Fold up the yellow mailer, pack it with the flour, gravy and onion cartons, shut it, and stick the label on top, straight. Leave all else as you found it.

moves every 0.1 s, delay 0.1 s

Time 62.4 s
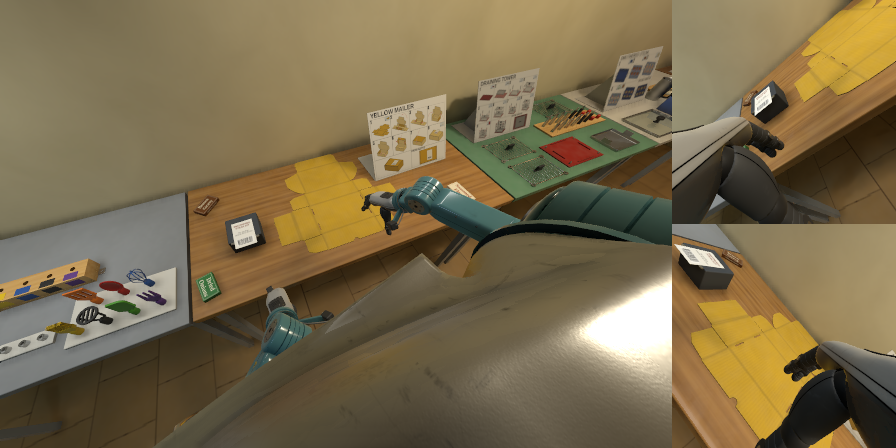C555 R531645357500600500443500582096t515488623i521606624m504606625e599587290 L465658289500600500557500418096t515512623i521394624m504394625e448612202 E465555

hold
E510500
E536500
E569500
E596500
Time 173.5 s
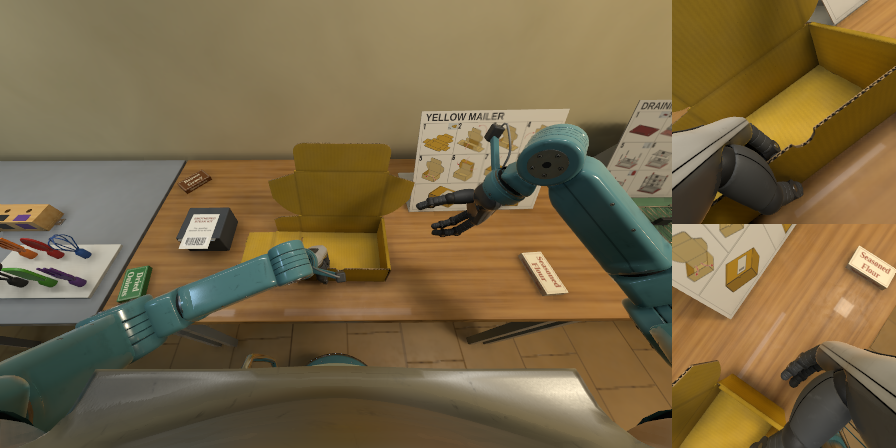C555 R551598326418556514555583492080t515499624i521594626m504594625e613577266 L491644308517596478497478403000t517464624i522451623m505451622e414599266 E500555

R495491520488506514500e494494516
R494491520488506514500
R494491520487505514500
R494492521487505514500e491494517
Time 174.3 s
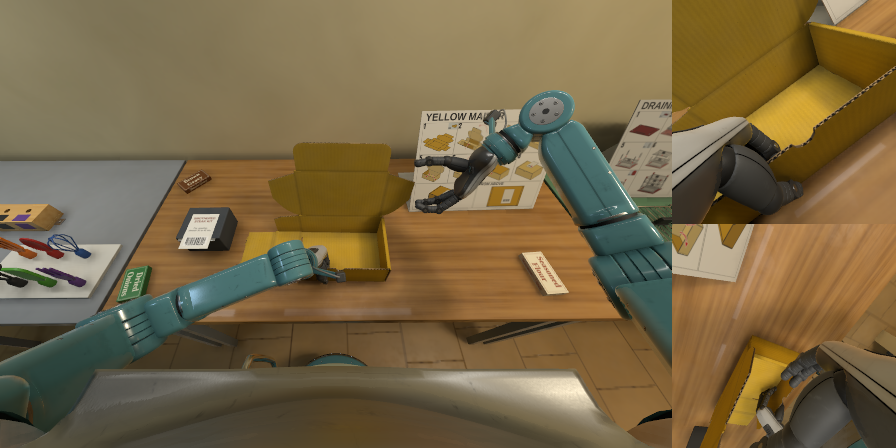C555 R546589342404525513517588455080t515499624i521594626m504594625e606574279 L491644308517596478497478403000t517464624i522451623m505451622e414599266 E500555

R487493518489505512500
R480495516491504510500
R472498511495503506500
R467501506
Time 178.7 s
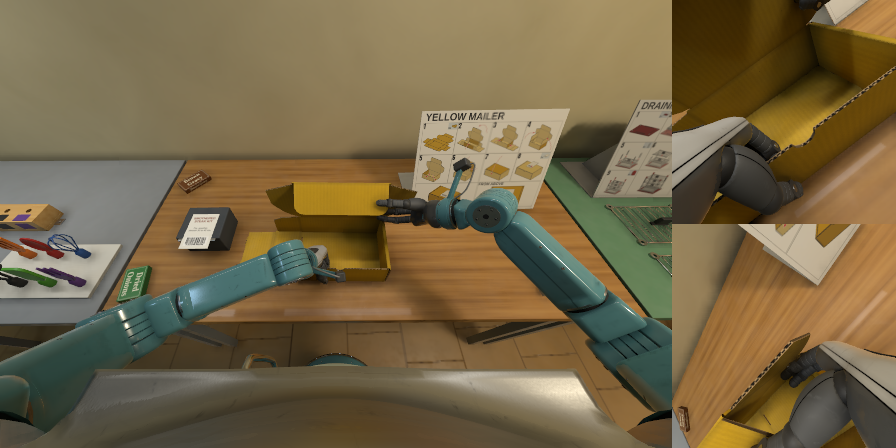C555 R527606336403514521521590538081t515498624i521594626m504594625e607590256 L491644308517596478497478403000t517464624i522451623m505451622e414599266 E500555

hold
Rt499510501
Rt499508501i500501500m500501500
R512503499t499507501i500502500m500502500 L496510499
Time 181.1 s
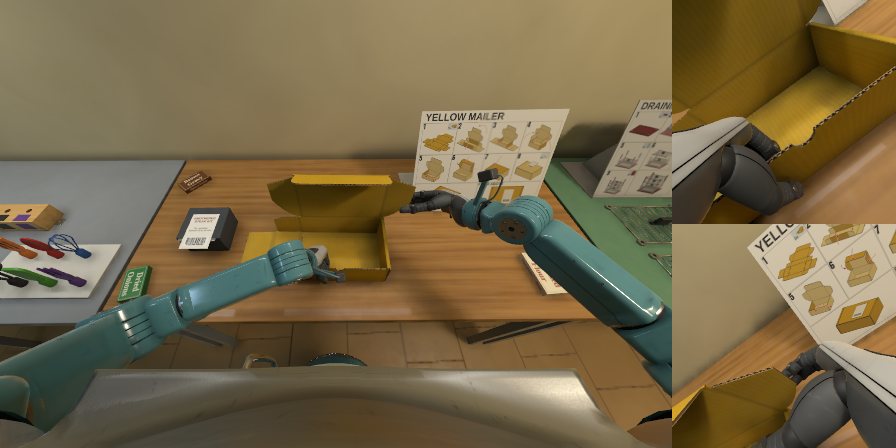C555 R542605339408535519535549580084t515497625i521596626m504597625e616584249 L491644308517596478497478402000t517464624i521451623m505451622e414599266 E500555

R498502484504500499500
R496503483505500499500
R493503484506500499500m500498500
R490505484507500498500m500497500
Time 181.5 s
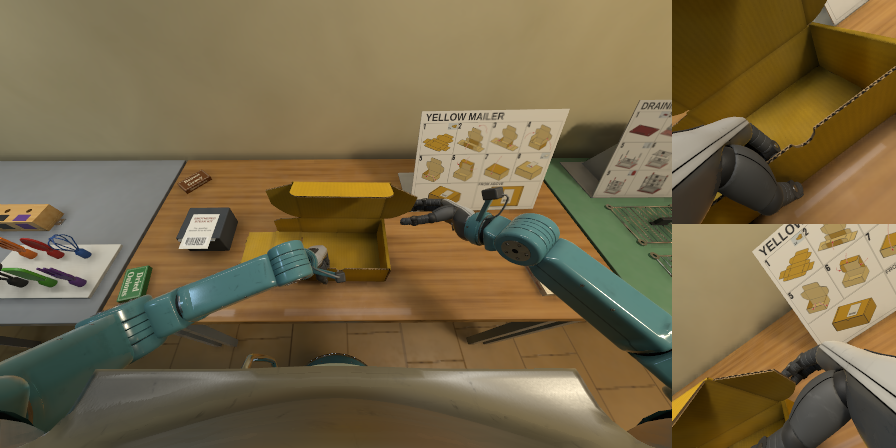C555 R541605332409535522536543583085t515497625i521596626m504599625e617584242 L491644308517596478497478402000t517464624i521451623m505451622e414599266 E500555

R488505485508500498500m500496500
R485505485508501498500m500495500
R482506486509503498500
R479505488509504498500m500495501
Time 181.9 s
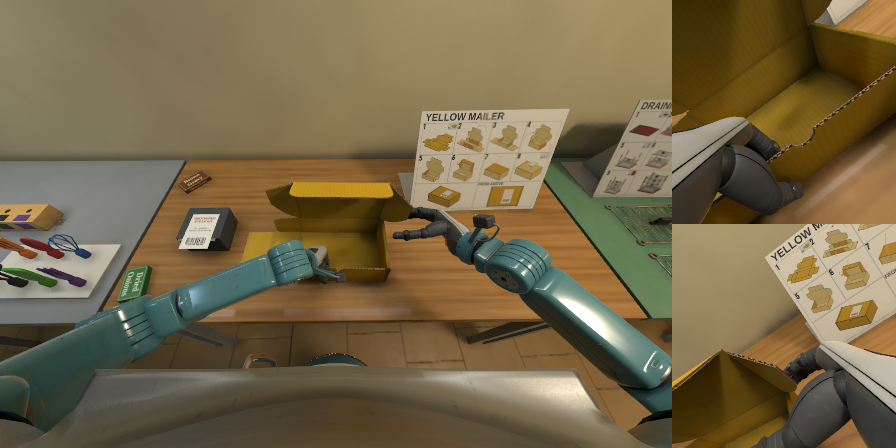C555 R537607325410535527539532587085t515497625i521596626m504598625e614589233 L491644308517596478497478402000t517464624i521451623m505451622e414599266 E500555

R475505489509504497500
R472504493508505497500e460526481
R471503497507506497500i500499500m500498500e456525485
R471502503505507498500m500499500
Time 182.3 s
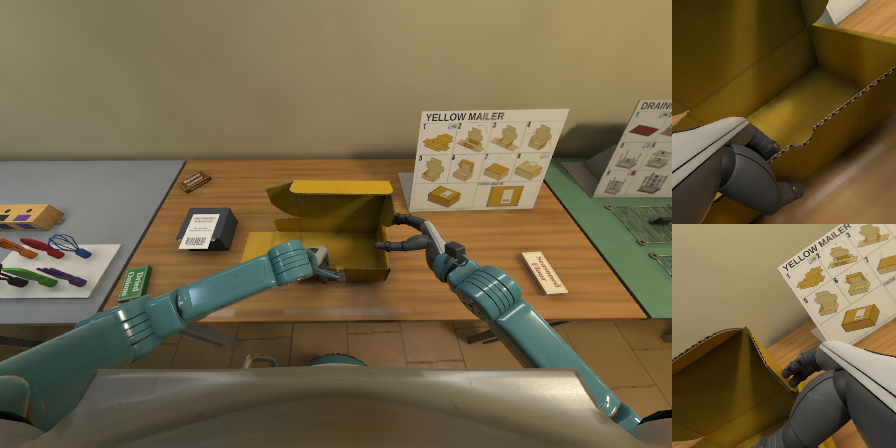C555 R527609321414535538546519587084t515497625i521598625m504594626e599600223 L491645308517596478497478402000t517464624i521451623m505451622e414599266 E500555

R471501508504507498500i500498500m500500499
R478500508502505499500i500497500m500502500
R488500505i500496500m500503500
R508501497500497500500i501496500
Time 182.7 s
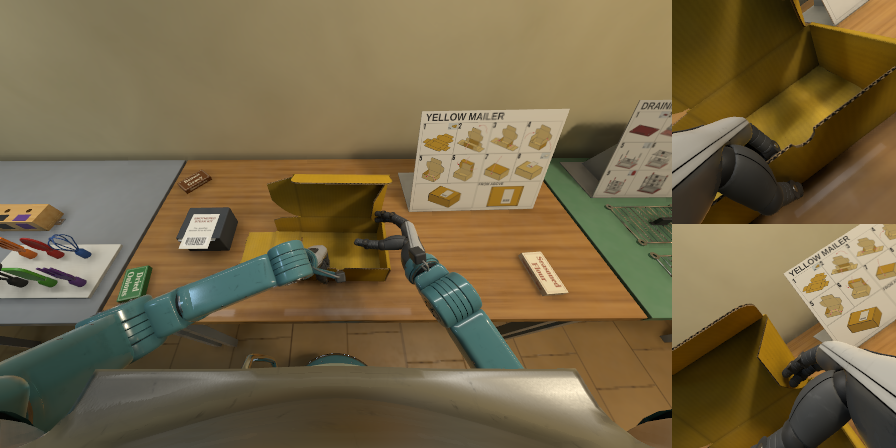C555 R518609324419534548554513583084t515497625i521598625m504595625e581608220 L491644308517596478497478402000t517464624i522451623m505451622e414599266 E500555

R530503486500492500500
R531502485500492500500
R515501493i500499501
R502500500
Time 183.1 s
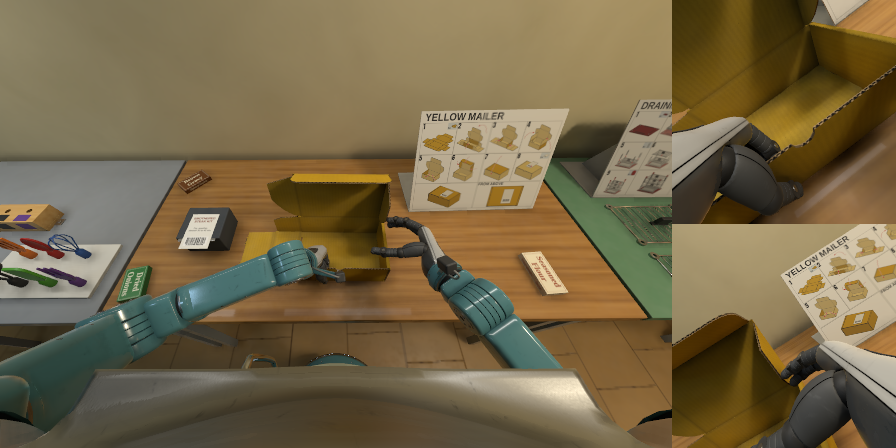C555 R527609319415534541547513587084t515497625i522595625m504596625e594602218 L490644309517596478497478402000t517464624i521451623m505451622e413599266 E500555

Ri500500501
R500500501500499500500
Rm500499500 Lt500483494i499506497
R503501488499499498500t500506500i500494500m500493500 L496509499t500492498i499503499
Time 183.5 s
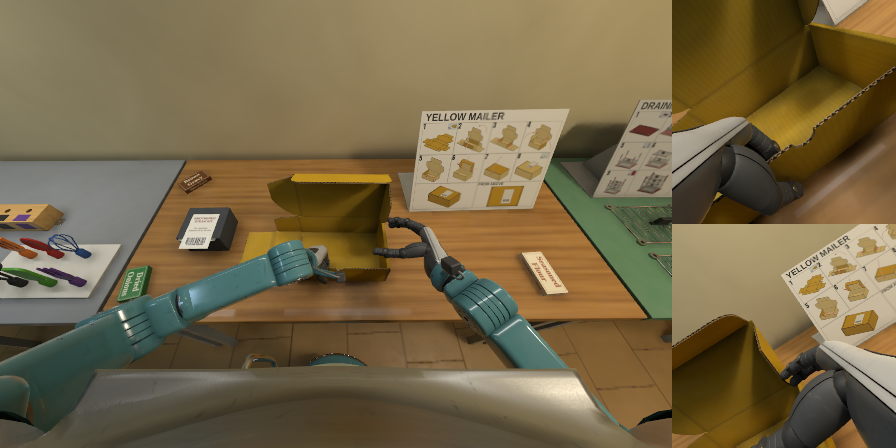C555 R528609318415534540547513588084t515497625i521595626m504596625e596601218 L491644308517596478497478402000t517464624i521451623m505451622e414599266 E500555

R508501471499498496500t500511500i500490499m500488500 L496505499t500501500i500499500m500499500
R507502470497496493500t500511500m500488500e521480482 L496504499
R502502483496493489500t500510500i500491500m500488500e525484507 L497504499t500502500i501498500m500498500
R499502497495492486500t500510500i500488500m500489500 Lt500502500i500498500m500498500
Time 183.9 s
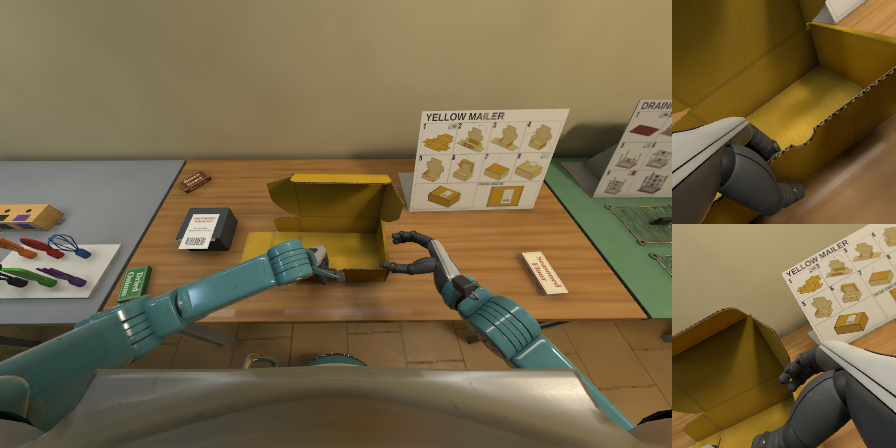C555 R530610308416542535544512589062t515508625i521585625m504584625e601596211 L490644308516596477497478403001t517466624i522450623m505450622e414599266 E500555

R497503503494491485500t500510500i500495500m500495500 L498503500t500504499i500496500m500496500
R496503504494491484500t500503500i500495500m500496500 L498490503t499507500i501487502m500488502
R496503505494491484500t500502500i500497500 L499472507t498508500i500483502m500485503
R496503506494491485500i500498500m500499500 L499459511t498504501i499489502m500488503e500488518
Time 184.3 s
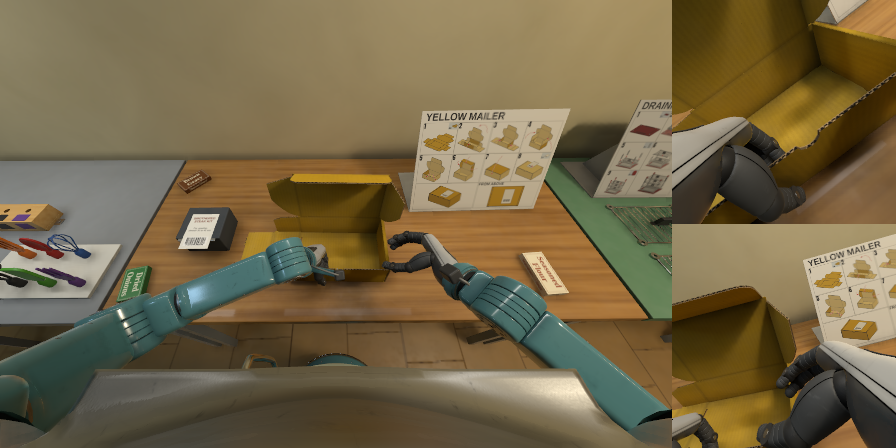C555 R529611308425562521535510593045t515516625i521577625m504576625e609593223 L490641308516596477498477403014t516471624i522442624m505442623e414599266 E500555

R495503506495491485500t501508499i500495499m500497499 L495457512500499498500t499499501i499496501m500495502e497486518
R494503505495491485500t500503500i500499500m500499500 L482463511500496494500
R492504504494491485500t500501500 L467474509500493488500t500497500i500501500
R490504503494491485500 L457482507500491484500
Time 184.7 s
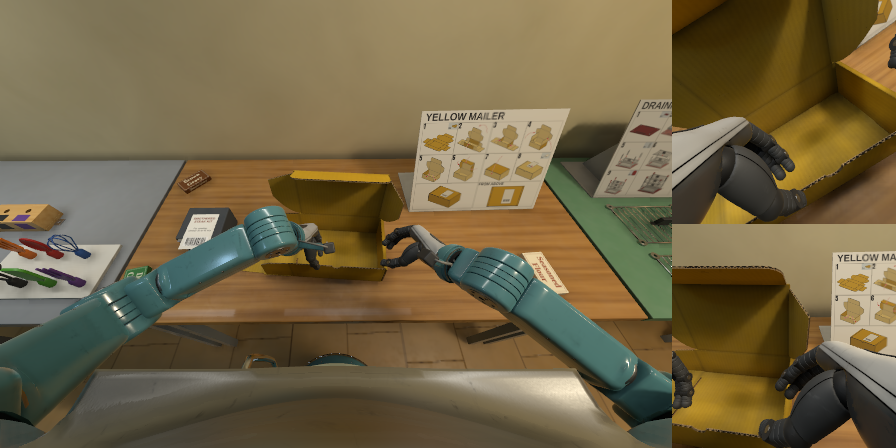C555 R528613310439579507525511596038t515521624i521573625m504574625e608594239 L485625313523595478500477403023t515473625i521434625m505434625e411594272 E500555

R487504502494491485500 L455484507500490483500
R486505501494491485500 L456489512500490484500
R485506500494491485500 L459496519500490484500
R483507499495491485500 L463506528501491484500
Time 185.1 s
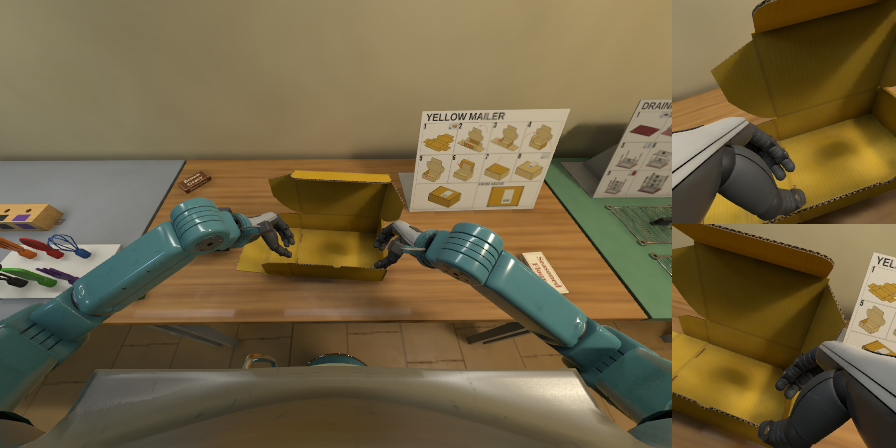C555 R523616310457590493515515598040t515520625i521574625m504574625e601596254 L467619318548586483508477403022t515472625i521435625m505435625e391588259 E500555

R480507498495491485500 L469516537501491485500
R480507497495492484500 L472522543501491486500
R480507497494492485500 L474524544501492486500
R479507497494491485500 L474524544501492486500
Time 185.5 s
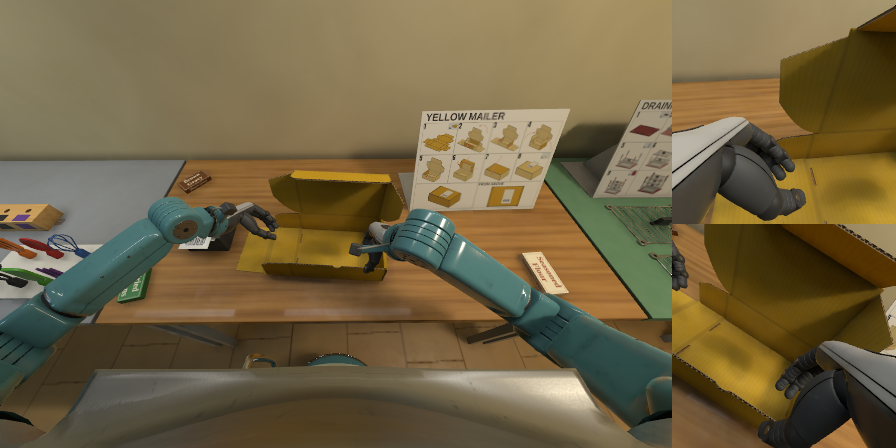C555 R516619309480596482507520598040t515520625i521574625m504574625e588597266 L455625334567573491515475404022t515472625i521435625m505435625e385585253 E500555

R479507497494491485500 L475524544500491487500
R486505498496494489500 L482517531500493491500
R494502499 L493508513501497496500
L500502502
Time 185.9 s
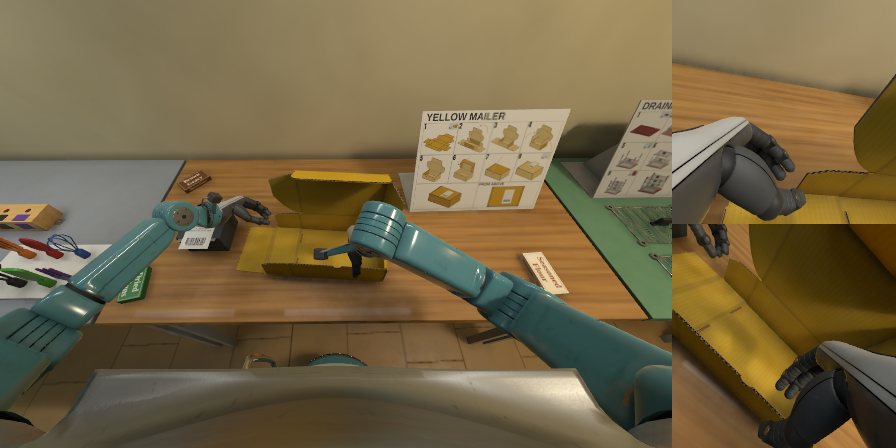C555 R510622307500597474501526597040t515520625i521574625m504574625e575596275 L446632349579562499520472406022t515472625i521435625m505435625e390588257 E500555

hold
hold
hold
hold
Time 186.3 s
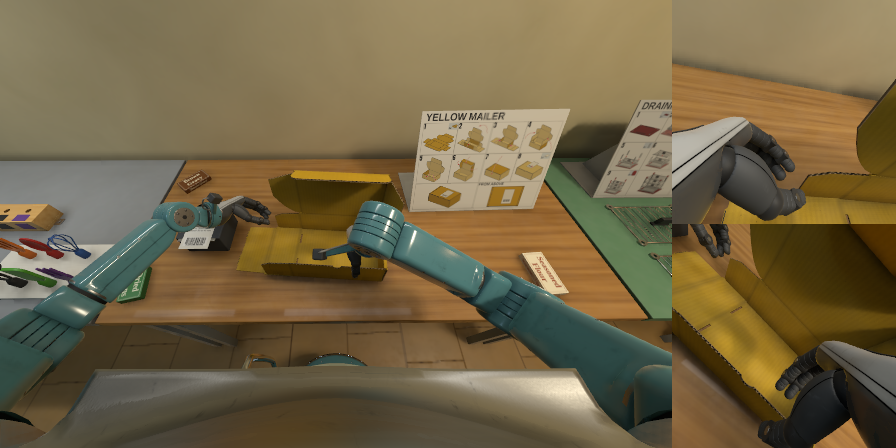C555 R510622307500597474501526597040t515520625i521574625m504574625e574596276 L446632349579562500521473406022t515472625i521435625m505435625e390588257 E500555

R500500499 L502501500
hold
hold
hold
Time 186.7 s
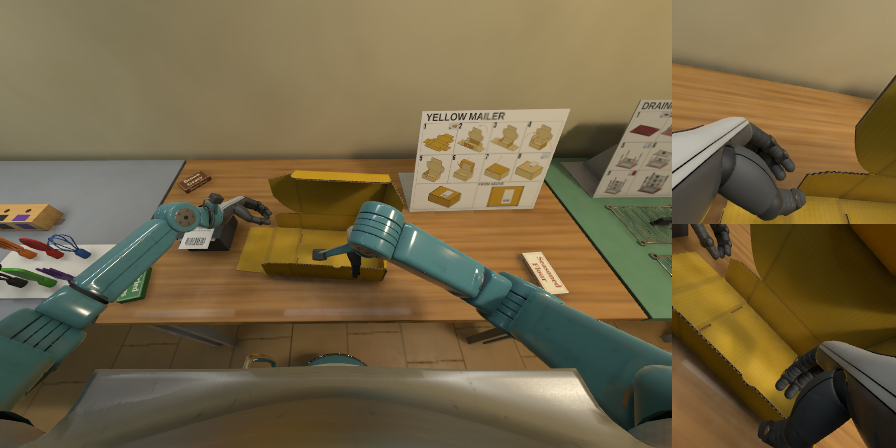C555 R510622307500597474501526597040t515520625i521574625m504574625e574596276 L447633349579562500520473406022t515472625i521435625m505435625e390589257 E500555

R496515502500502500500t500501500i500499500m500499500e500502498
R493530503500505500500t500505499i500497499m500498499e497505494
R494535502t500502500i500499500m500499500
R497532500t500503500i500498500m500499500
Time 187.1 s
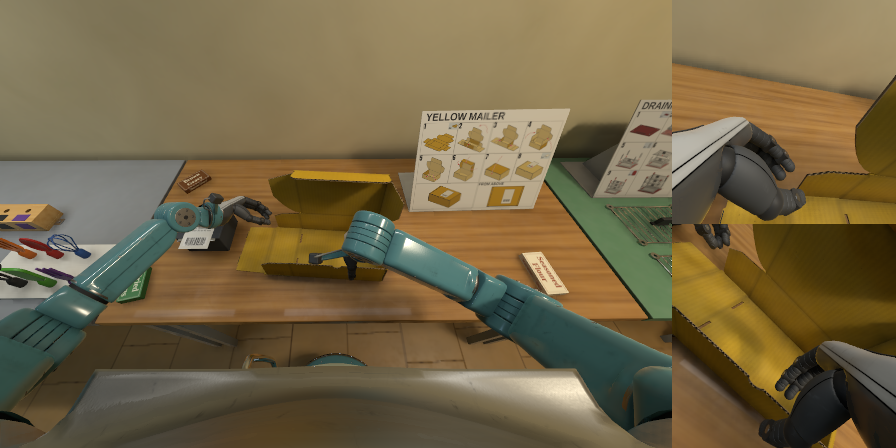C555 R508630308499596474505526596036t515522624i521572625m504573625e574597275 L447633349579562500521473406022t515472625i521435625m505435625e390589257 E500555

R500530499t500499500i500500501
R501527499
R501517499
hold
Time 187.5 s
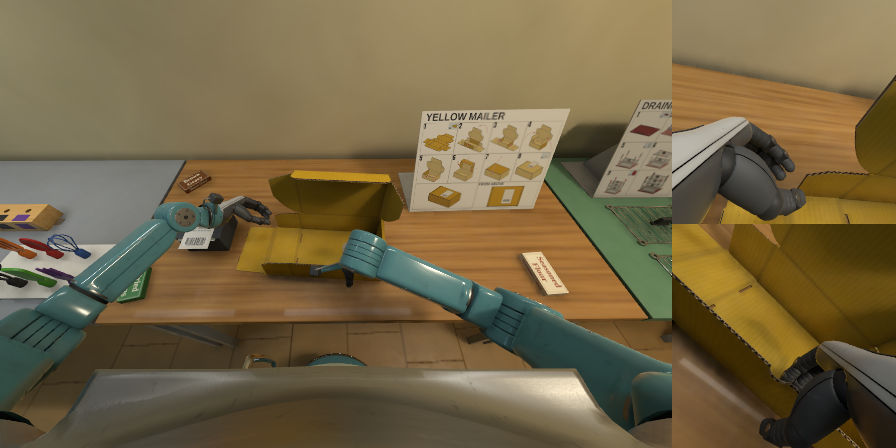C555 R507641308499596474505526596036t515522624i521572626m504572625e574600270 L447633349579562500521473406022t515472625i521435625m505435625e390588257 E500555

hold
Rt500502500i500495499m500497500
Rt500504500i500493499m500495500
Rt500504500i500494500
Rt500504500i500496500m500495500
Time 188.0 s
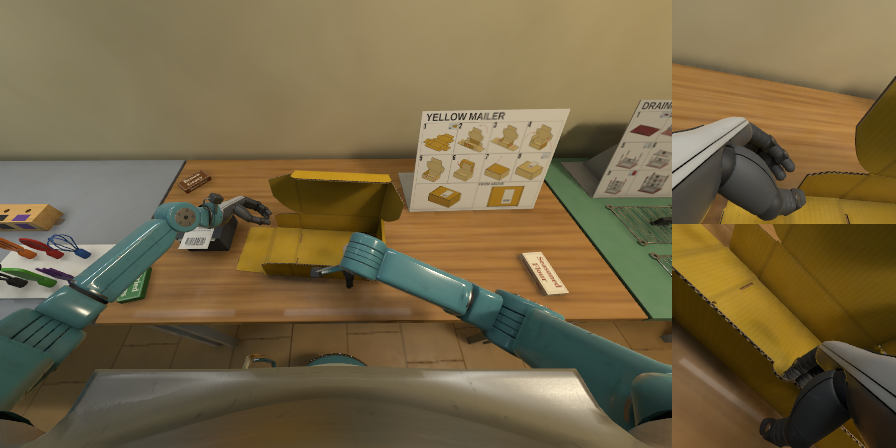C555 R507642307499597474505526596031t515523624i521568625m504570625e575600270 L447633349579562500521473406022t515472625i521435625m505435625e390588257 E500555

Rt500503500i500496500m500495500
Rt500503500i500495500m500495500
Rt500504500i500495500m500495500
Rt500504500i500495500m500495500
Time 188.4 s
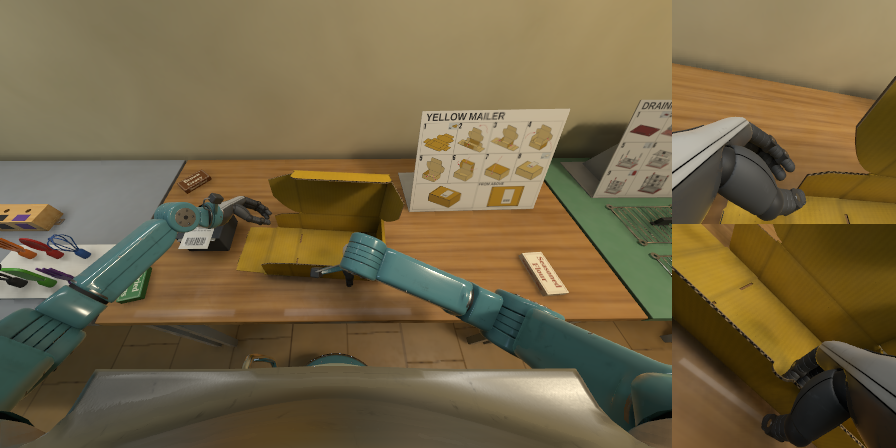C555 R508642307499597474505526596021t515527624i521562625m504564625e575600270 L447633349579562500521473406022t515472625i521435625m505435625e390588257 E500555

Rt500504500i500495500m500495500
Rt500504500i500495500m500495500
Rt500504500i500495500m500495500
Rt500504500i500500499m500495500
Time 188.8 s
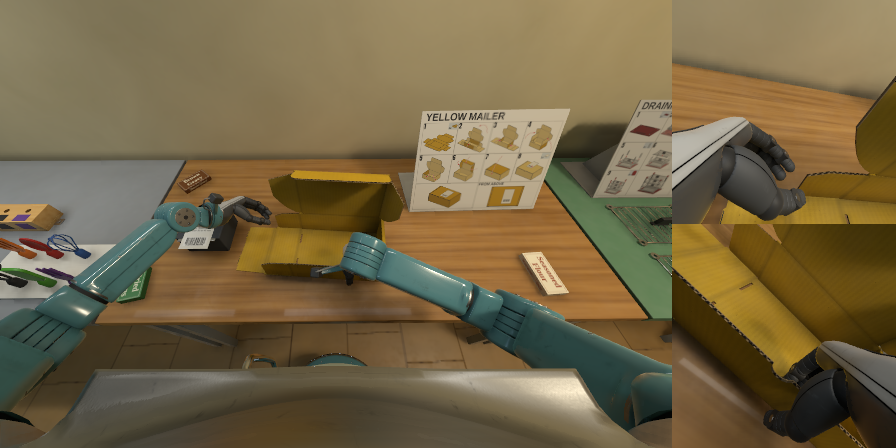C555 R508642307499597474505526596010t516532624i521557626m504557625e575600270 L447633349579562500521473406022t515472625i521435625m505435625e390588257 E500555

Rt499504500i500502500m500495500
Rt499504500m500496500
Rt500504500m500499499
Rt501506498i499496498m500497498
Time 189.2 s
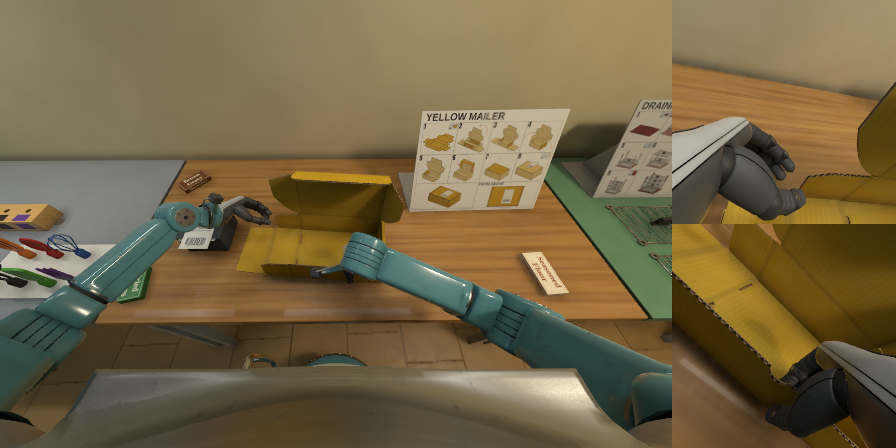C555 R507642307499597474505526596004t515536625i521557626m504553626e575600270 L447633349579562500521473406022t515472625i521435625m505435625e390589257 E500555

Rt502517493i499488495m500493496
Rt503527487i499482491m501489494
R500501500t503528486i499483492m501488493
R500502500m501488494
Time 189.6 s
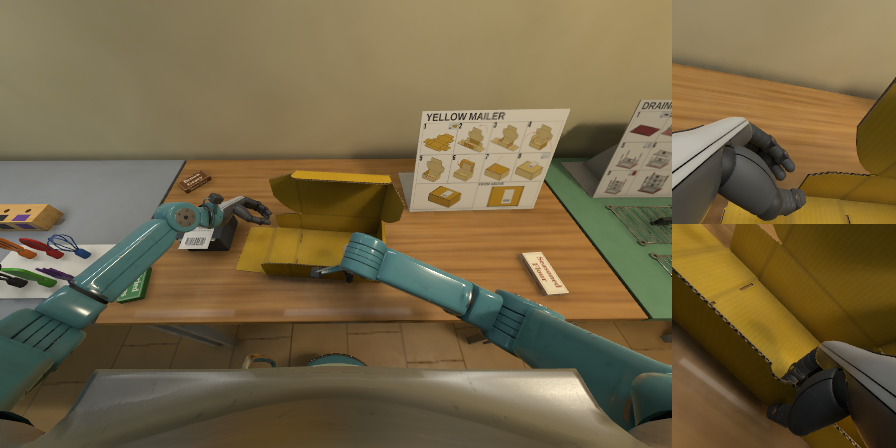C555 R507642307499597474505526596000t516539624i523552623m505552625e575600270 L447633349579562500521473406022t515472625i521435625m505435625e390589257 E500555

R500504500i496485493
R500505500
R500507500i498486493 L500500500
hold
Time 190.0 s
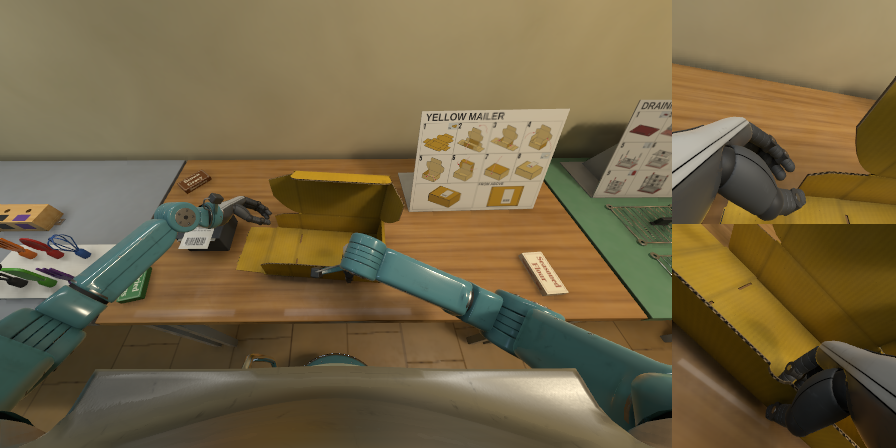C555 R508643308499597475505525597000t517538624i526549623m506550624e575600270 L447633349579562500521473406022t515472625i521435625m505435625e390589258 E500555

Rt502530486i493489495m499492496
hold
Rt503531485i495488494
L500501503t500497500i500502500m499502500
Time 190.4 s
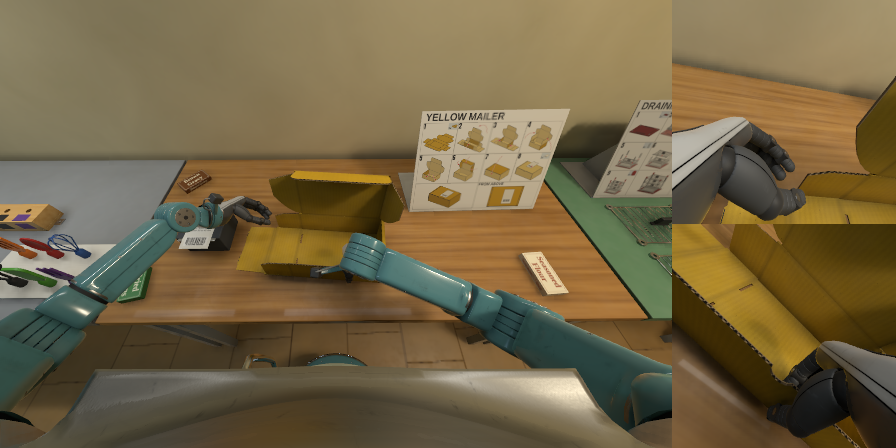C555 R507643308499597475505525597000t515538624i519550623m504550624e575600270 L447633349579562500521473406022t515472625i521435625m505435625e390589258 E500555

L504503513500502500500t500495500i500505500m499504500
L509506523500503500500t500495500m500505500
L514507527500504500500t500495500i500505500m500505500
L517507522t500495500i500505500m500505500
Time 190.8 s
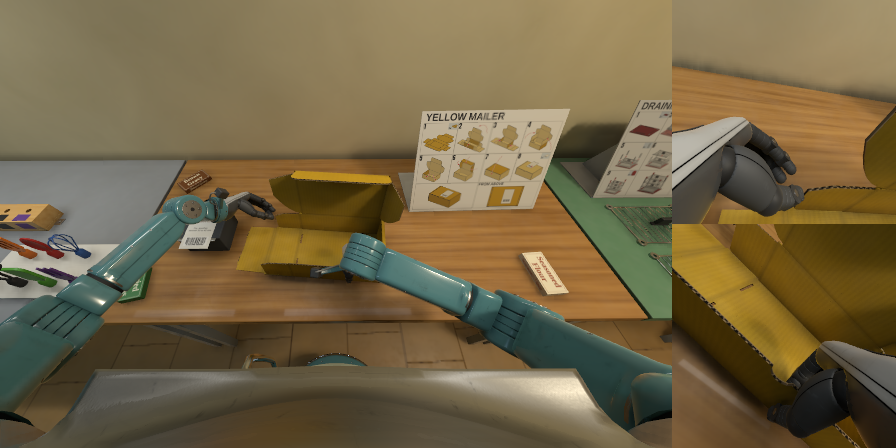C555 R507643308499597475505525597000t515538624i517550623m504550624e575600270 L449634355579561497518473405013t515467625i521439625m504439625e394589262 E500555

L522504510t500495500i500505500m500505500
L523502496500499500500t500495500i500505500m500505500
L515500482499495499500t500495500i500505500m500505500e492504485
L505501472498492499500t500495500i500505500m500505500
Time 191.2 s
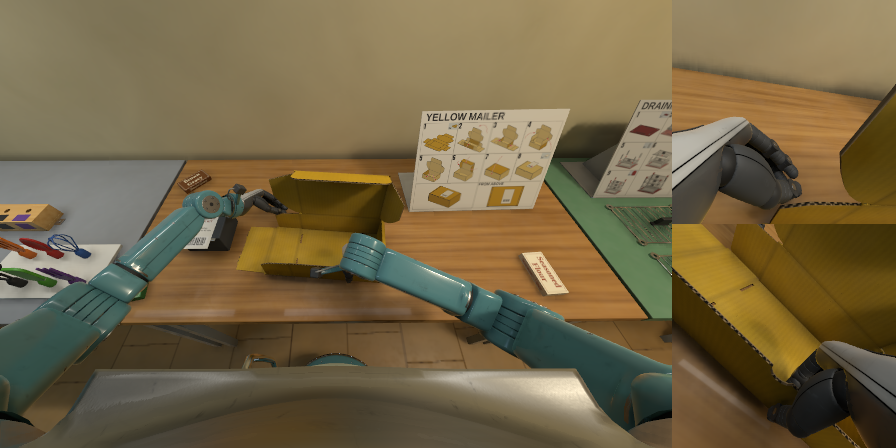C555 R507643308498597475505525597000t515538624i517550623m504550624e574600270 L458636356579561497518472406000t515460625i521446626m504446625e399591266 E500555

L500500467498491498500t500496499i500504499m500502500
L502501467498490498500t501486495i499510496m500505498
L510501471498490498500t501483493i499513495m501505497
L518501474498489499500t501492497i499507498m500502499
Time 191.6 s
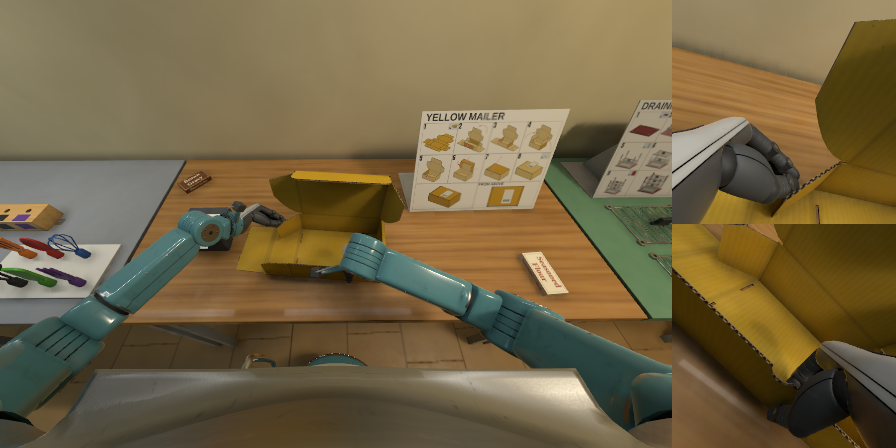C555 R507643308499597475505525597000t515538623i517550623m504550624e575600270 L459636344580560506530470409000t515456624i521448626m504449625e395593256 E500555

L524500478498488499500t501499500i499504499m500499500
L527500482497487500500t500500499i499503498
L529500489495485501500t500499499i500503499m500501500
L530500497494484502500i500503499m500501500
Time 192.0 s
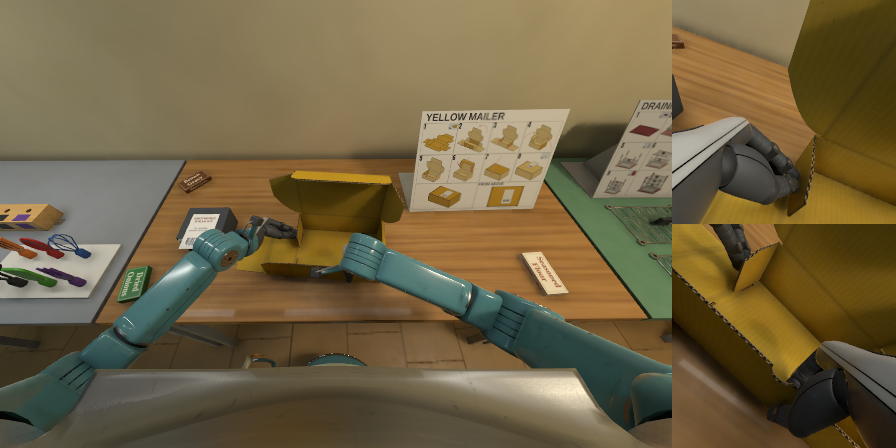C555 R507643308499597475505525597000t515538623i517550623m504550624e575600270 L469636336578560518545466417000t515457624i522448626m504449625e402602245 E500555

L530499505494487502500
L530499510495491503500
L524500513496495502500
L517501513498498501500
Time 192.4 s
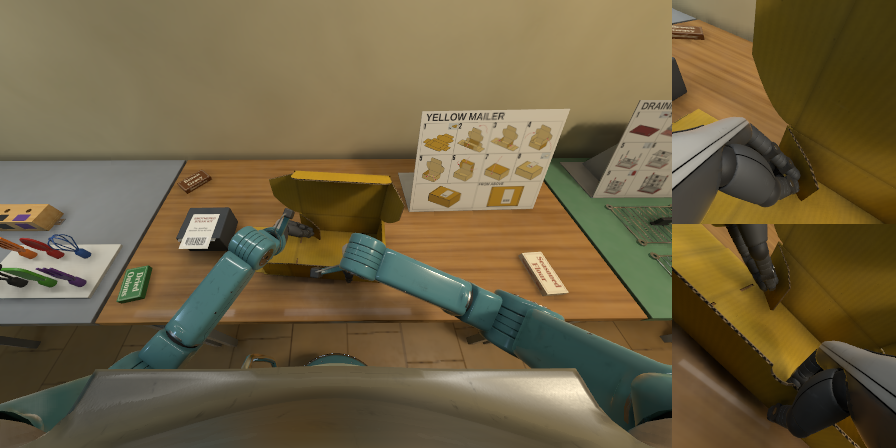C555 R507643308499597475505525597000t515538623i517550623m504550624e575600270 L481635339572564527560462430000t515457624i522448626m504449625e423609248 E500555

L508501508
L501500502
L490500493501502499500
Rt503530485i502487493 L478501486503504498500
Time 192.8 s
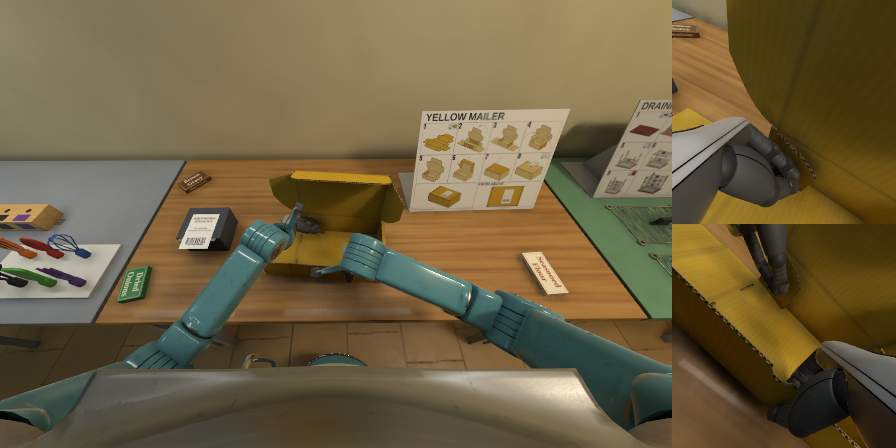C555 R507643308498597475505525597000t515538623i517550623m504550624e574600270 L482635340572564527560462430000t515457624i522448626m504449625e424609248 E500555

L468501480505507498500e457492477
L463501477505510498500
Ri497490496 L461501476505513499500
L462500477506515500500
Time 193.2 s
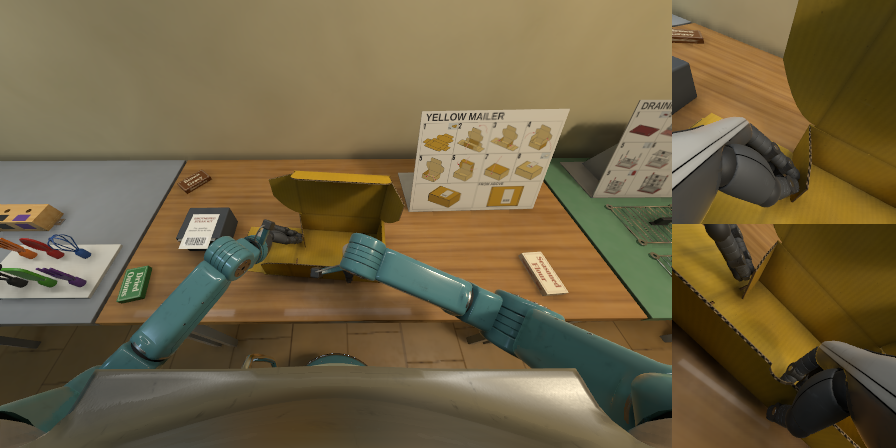C555 R507643308499597475505525597000t515538623i523550623m504550624e575600270 L467636330577561521549466420000t515457624i522448626m504449625e404603238 E500555

L469498479508515503500
Ri499487494 L477497481509514505500
L483496482509513506500
Ri501486493 L484496482509513507500
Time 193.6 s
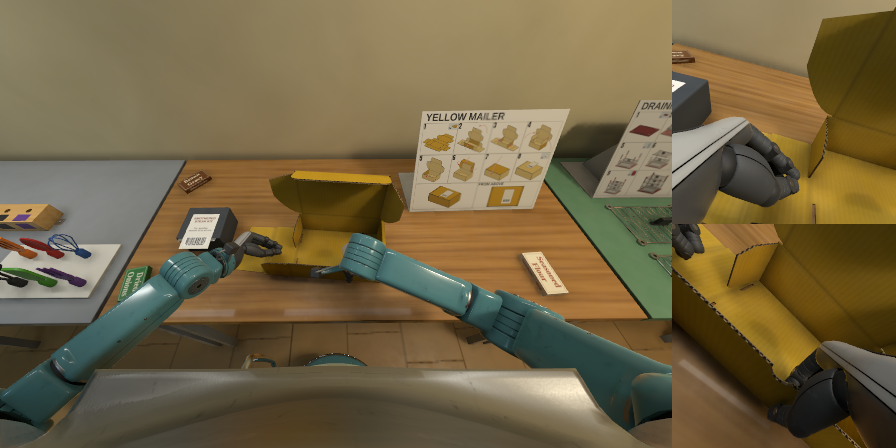C555 R507643308499597475505525597000t514538623i518551623m504551625e575600270 L457635322577563514534478409000t515457624i522448626m504449625e390594233 E500555

L484497482509514507500
L483497482509514507500
L483496483509513507500
L485497481509513507500
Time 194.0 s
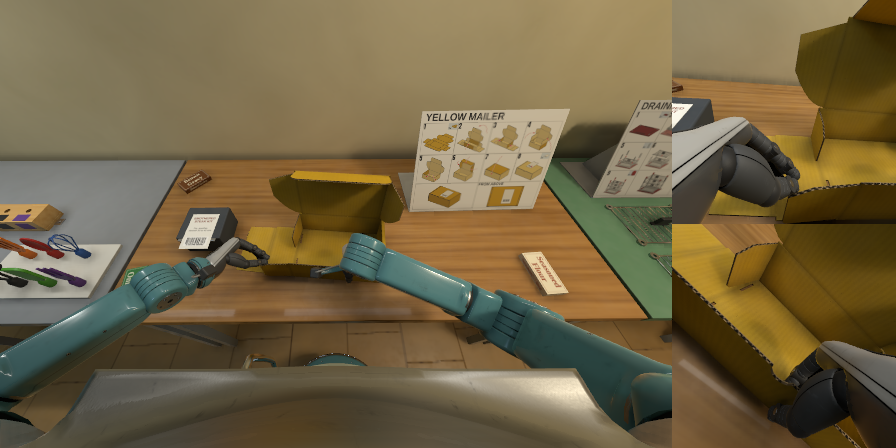C555 R507643308499597475505525597000t514538623i519550623m504551624e575600270 L449633313571570507515496401000t515457624i522448626m504449625e376579230 E500555

L491500474508512506500
L500503468506509504500
L517504474503505502500
L529505486
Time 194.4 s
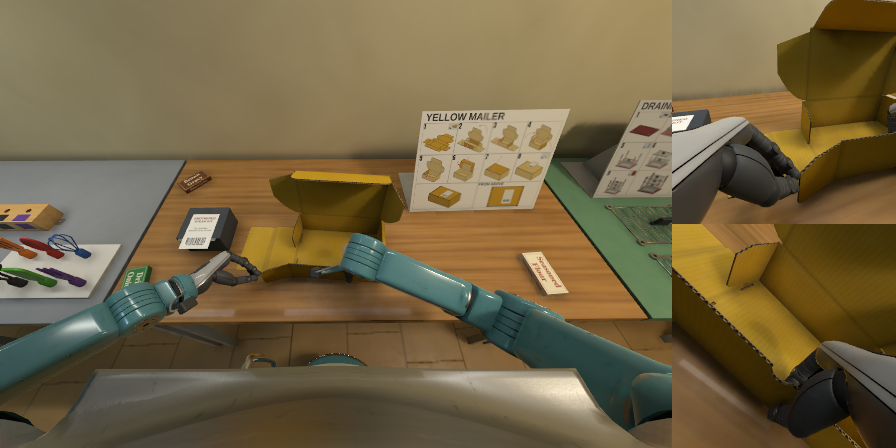C555 R507643308499597475505525597000t514538623i519550623m504551625e575600270 L448633303567574505502505400000t515457624i522448626m504449625e372572226 E500555

L523503495
L510501499t502493498i499505498m500501499
Lt502491497i499505498m500502499
Lt502493498i499504498m500501499
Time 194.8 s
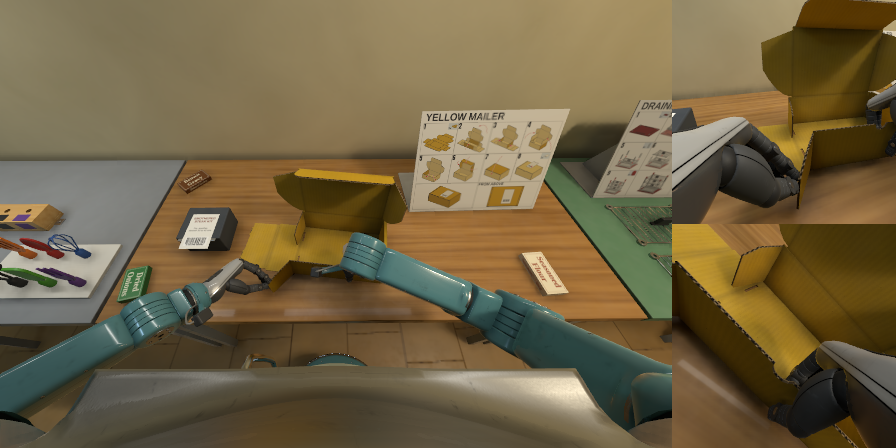C555 R507643308499597475505525597000t514539623i519551624m504551625e575600270 L455634300567574505501505400000t514458624i521449625m504450624e377578222 E500555

L502501505501500500500
L504501517503505500500
L505500529504509500500
L504500534505511500500
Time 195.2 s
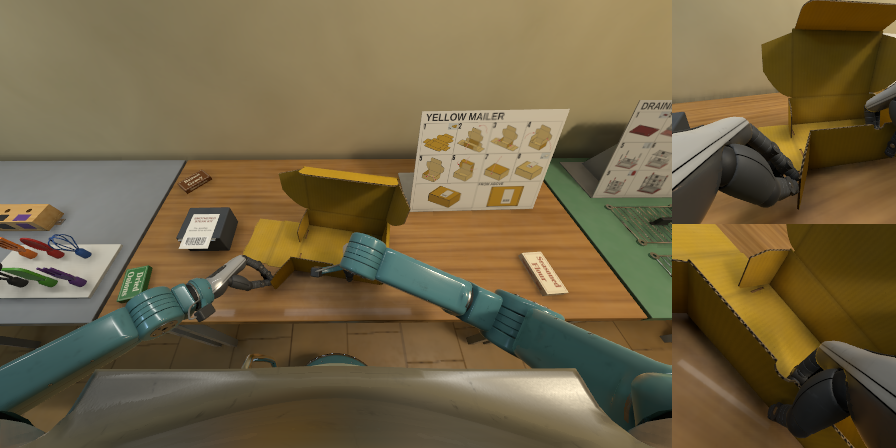C555 R508643309499597475505525597000t515539623i519552624m504550624e575600270 L456634305567574502494509401000t513458624i521449625m504450624e375578230 E500555

R499506497499500500500 L504500533505510500500
Rt502528486i501483491m501493496 L506499528504510499500
L507499521504510500500
L508499516504509500500
